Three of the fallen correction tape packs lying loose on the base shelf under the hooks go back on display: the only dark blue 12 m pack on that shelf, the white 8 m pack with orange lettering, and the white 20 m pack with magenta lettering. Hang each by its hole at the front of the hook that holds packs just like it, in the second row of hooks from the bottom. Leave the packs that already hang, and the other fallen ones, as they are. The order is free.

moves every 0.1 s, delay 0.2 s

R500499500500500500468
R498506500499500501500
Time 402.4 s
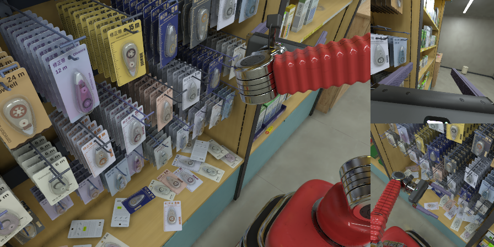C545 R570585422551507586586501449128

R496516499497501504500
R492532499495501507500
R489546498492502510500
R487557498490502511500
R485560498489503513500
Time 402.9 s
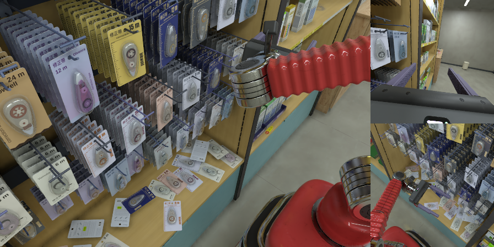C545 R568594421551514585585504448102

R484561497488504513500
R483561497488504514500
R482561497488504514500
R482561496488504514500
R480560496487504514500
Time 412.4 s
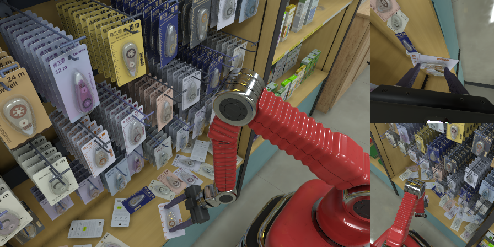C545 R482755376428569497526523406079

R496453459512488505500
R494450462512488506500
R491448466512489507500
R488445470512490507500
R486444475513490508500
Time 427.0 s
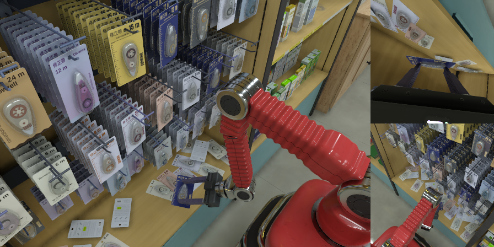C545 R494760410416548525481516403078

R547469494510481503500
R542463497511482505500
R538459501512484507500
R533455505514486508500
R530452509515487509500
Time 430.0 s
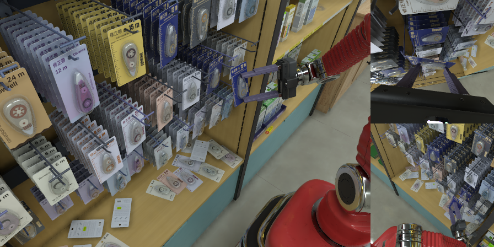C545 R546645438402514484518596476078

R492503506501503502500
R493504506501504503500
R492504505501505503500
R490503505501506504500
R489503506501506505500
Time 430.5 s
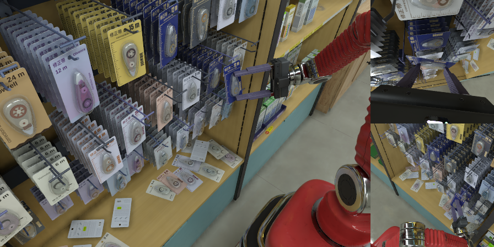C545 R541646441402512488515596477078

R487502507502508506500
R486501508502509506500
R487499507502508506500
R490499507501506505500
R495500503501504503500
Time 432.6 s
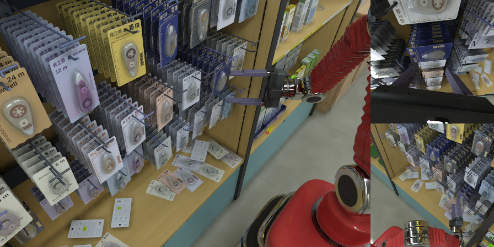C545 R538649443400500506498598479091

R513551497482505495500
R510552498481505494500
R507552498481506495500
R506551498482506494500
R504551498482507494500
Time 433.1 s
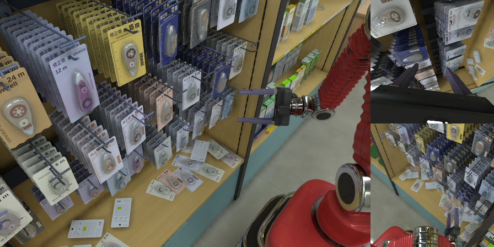C545 R547669440401508511502589455091

R503550497482507495500
R501549496482508495500
R499549495482508494500
R498548495483508494500
R496548495483508494500
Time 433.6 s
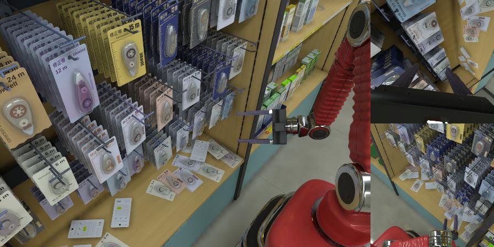C545 R549692439403519517502573431091

R495547497483509494500
R493546498483509493500
R491545499484510492500
R488545500485511492500
R485544503486512492500
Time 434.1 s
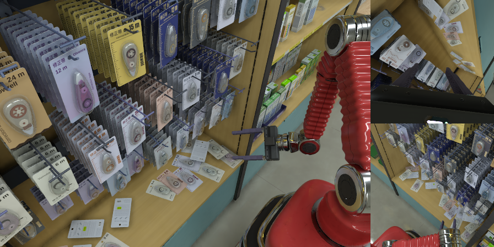C545 R547719437409535523495546411091

R482543505486512492500
R479541507487513492500
R475539509488514492500
R472537509489516493500
R469535509490517494500
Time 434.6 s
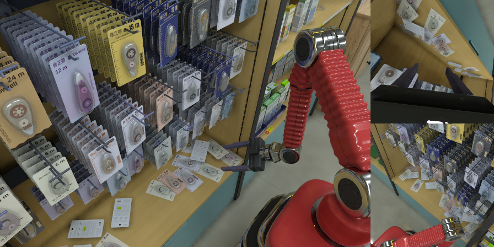C545 R540739438419551528483526405091

R468532507491517495500
R468530505492517495500
R470530502492518497500
R473531500493519498500
R477532498494519499500
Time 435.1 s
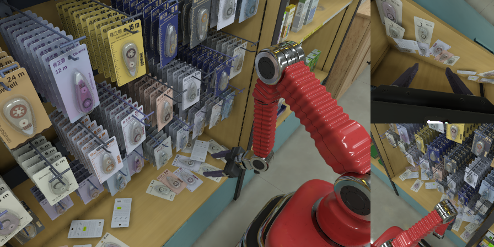C545 R525758443433564538459511409091

R480531497495518500500
R484524498497514502500
R488516498499510502500
R494507499
R498502499500502501500
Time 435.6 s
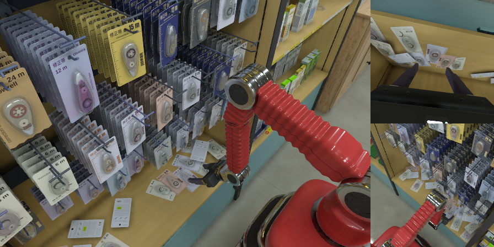C545 R512775443449570549432502427091

hold
R500498500
hold
hold
hold
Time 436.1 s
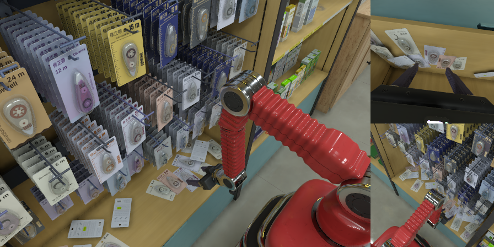C545 R510777442450569552429501430091

hold
hold
hold
hold
hold
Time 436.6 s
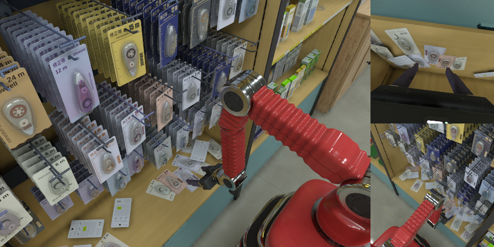C545 R510777442450569552429501430091

hold
hold
hold
hold
hold
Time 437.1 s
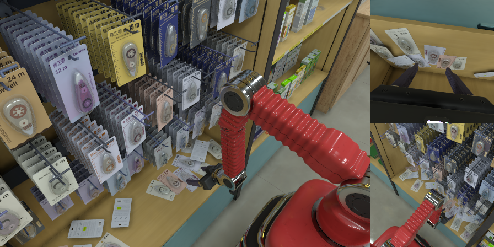C545 R510777442450569552429501430091

hold
hold
hold
hold
hold
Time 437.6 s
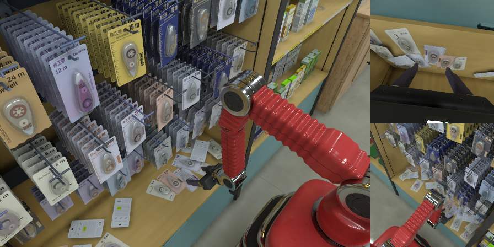C545 R510777442450569552429501430091

hold
R495503505500500500460
R489507511500500500460
R485511515500500500460
R484512516
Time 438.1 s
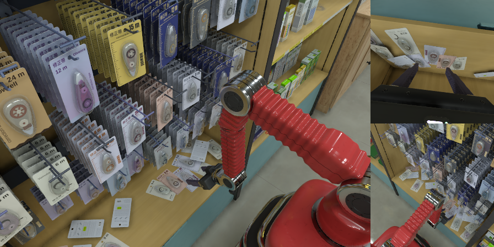C545 R510777442450569552429501430091

R483513517500500500462
R482512517
R484513516
R485513515
R488514513
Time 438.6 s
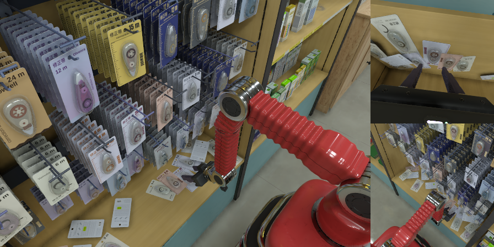C545 R502784450450569552429501430065

R490514510
R494514506
R496512504
R498507502
hold
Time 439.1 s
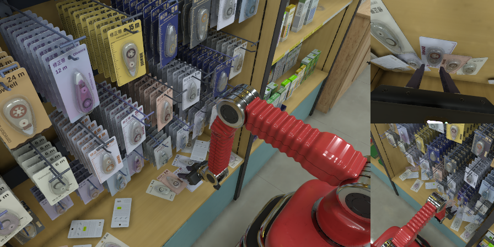C545 R496791457450569552429501430050

hold
hold
R500499500500499500540
R500499500500499500540
R501499500500500500540
R500498499500500501540
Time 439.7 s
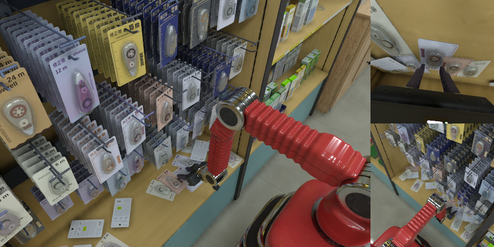C545 R495794458449569551429501429050

R500498499500500501540
R500499500500500500540
R500499500500500500540
R500499500500500500540
R501499500500500500532
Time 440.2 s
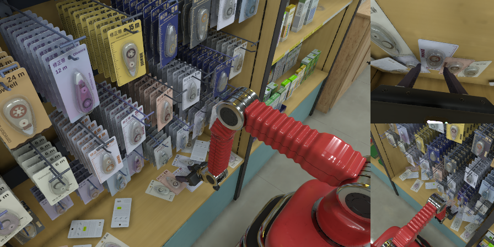C545 R495794458449569551429501429079

hold
R500498500
hold
hold
hold
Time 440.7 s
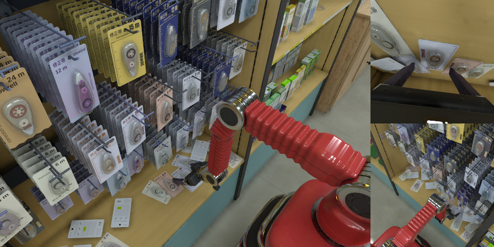C545 R495794458449569551429500429116

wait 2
R505499496500500500460
R509499491500500500460
R513500488500500500460
R513500487
R513500488500500500460
R511499489500500500460
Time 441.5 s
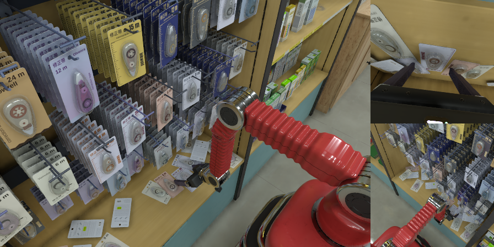C545 R498794455449569551429501429111

R507499494500500500465
hold
R500499500
hold
hold
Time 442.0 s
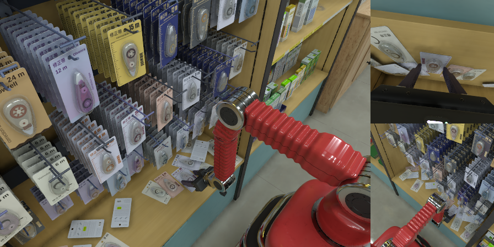C545 R502794451449569551429500429071

hold
hold
R500499500500500500497
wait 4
R500498500500500500497
hold
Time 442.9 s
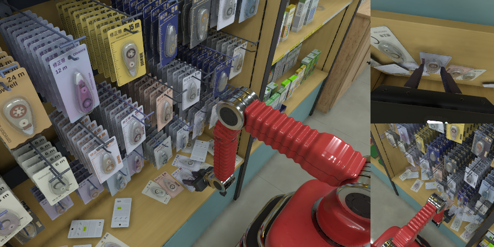C545 R502794451449569551429501429055

R500498500500500500497
hold
R501499500500500500497
hold
R501499500500500500497
